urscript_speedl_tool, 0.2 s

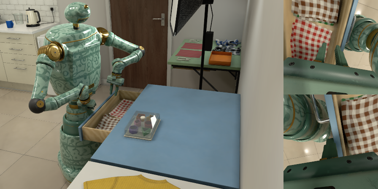R -362 895 1602, 11 96 26, 95 -2 -31, 0. L -217 815 1753, -21 97 -12, -93 -16 34, 26. Base. Camera 1638, -1 43 90, 100 2 0

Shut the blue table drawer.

speedl(in_tool([0.001, 0.103, 0.007, -0.27, -0.10, -0.07]), a=5) # right
rq_move(255) # right
speedl(in_tool([0.000, 0.000, 0.000, 0.00, 0.00, 0.00]), a=5) # left
rq_move(195) # left
set_base([0.001, 0.001, 0.00])
